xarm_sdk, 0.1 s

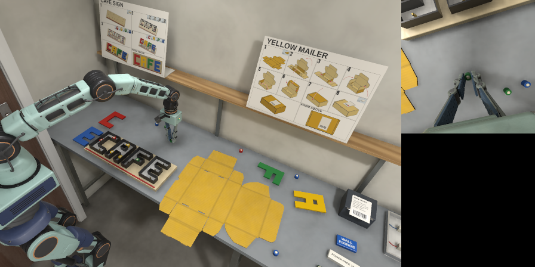R 660 -208 820, -1 0 -100, -1 100 0, 19. Base. Camera -151 -836 1760, 66 36 -66, 52 -85 5
arm.set_servo_cartesian([660.1, -208.4, 820.0, -180.0, -0.3, -179.6])
arm.set_gripper_position(114)
base.move(0.0, 0.0, 0.0)

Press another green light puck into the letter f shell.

arm.set_servo_cartesian([619.2, -200.6, 834.6, -180.1, -0.6, -179.6])
arm.set_gripper_position(54)
base.move(-0.1, 0.2, 0.0)
